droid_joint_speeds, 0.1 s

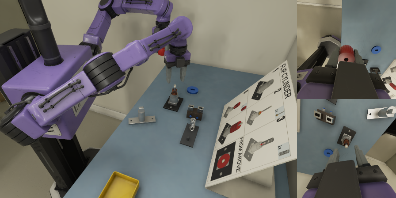R joints 122 -13 71 50 94 113 -88, 506 115 142, -1 0 -100, -94 -33 1, 51. L joints 170 58 26 108 -19 -113 133, 431 348 161, 0 0 -100, 92 -39 0, 44. Torso joints 568. Base. Camera 494 -570 574, -12 77 -62, 99 13 -3

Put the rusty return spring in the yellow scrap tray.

[-0.03, 0.01, 0.01, 0.00, 0.01, -0.02, 0.03, 0.46, -0.01, 0.00, 0.00, -0.01, 0.00, 0.00, -0.01, 0.64, 0.000, 0.000, 0.000, 0.00]
